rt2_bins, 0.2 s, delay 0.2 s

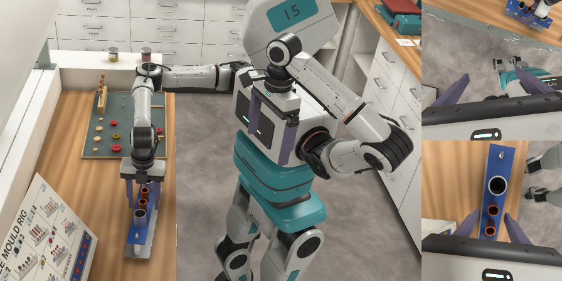R 476 -59 91, 0 1 -100, -86 51 0, 70. L 252 215 454, 0 0 -100, 0 -100 0, 128. Base. Camera 870 970 1169, -41 -69 -60, -88 47 7

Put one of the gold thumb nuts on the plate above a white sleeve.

0 123 120 145 128 128 128 116 128 128 128 128 128 128 0 128 128 128
